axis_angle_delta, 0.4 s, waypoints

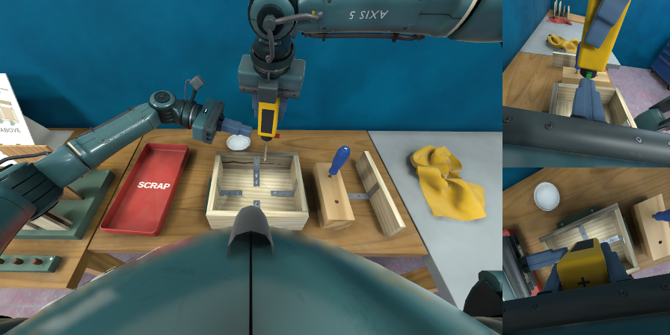R 477 -41 1067, 24 -4 -97, -20 -98 0, 42. L 484 10 1006, -18 -96 -20, -98 19 -1, 0. Base. Head 0 52. Camera 105 0 1343, 62 0 -79, 0 -100 0

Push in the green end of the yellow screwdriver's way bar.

right position: -1.8 -3.5 0.2; rotation: -0.02 -0.31 0.95 1.6; gripper: 3.2
left position: 1.4 6.8 1.0
base: 0.0 0.0 0.0
